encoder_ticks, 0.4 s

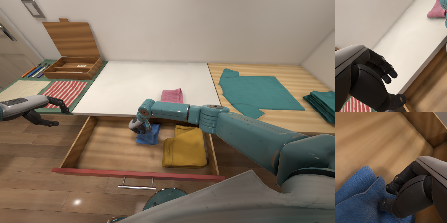R joints 64 5 -78 62 63 -54 -19, 512 40 19, -6 -16 -99, 32 93 -17, 4, tips 17 31 125, 22 51 126, 3 50 127. L joints 72 77 -60 119 79 -48 9, 508 285 285, 14 -9 -99, -83 54 -17, 33, tips 15 -23 124, 21 -71 126, 4 -71 126. Torso joints 241. Base. Head -17 52. Camera 166 -22 620, 59 -18 -79, -29 -96 0
2777,2110,1163,2748,2769,1438,1828,4,17,31,125,22,51,126,3,50,127,2866,2928,1364,3405,2943,1501,2156,33,15,-23,124,21,-71,126,4,-71,126,241,0,0,2048,1854,2639

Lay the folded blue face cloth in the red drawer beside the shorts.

2765,2108,1170,2740,2773,1468,1810,8,15,38,124,21,59,124,4,58,125,2867,2927,1364,3403,2944,1500,2154,33,15,-23,124,21,-71,126,4,-71,126,240,0,0,2048,1854,2639
